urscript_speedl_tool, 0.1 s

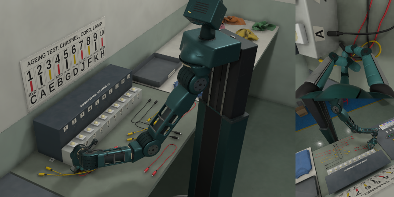R -287 1203 1305, -22 88 43, 41 48 -77, 17, tips 0 30 106, 9 5 150, -9 5 150. Base. Camera 2009, 1 53 84, 100 -3 0

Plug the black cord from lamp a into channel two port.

speedl(in_tool([0.000, 0.000, 0.000, 0.00, 0.00, 0.00]), a=5)
rq_move(232)
set_thumb([0.000, 0.000, 0.000])
set_index([-0.007, -0.004, -0.011])
set_middle([0.006, -0.004, -0.010])
set_base([0.000, 0.000, 0.00])
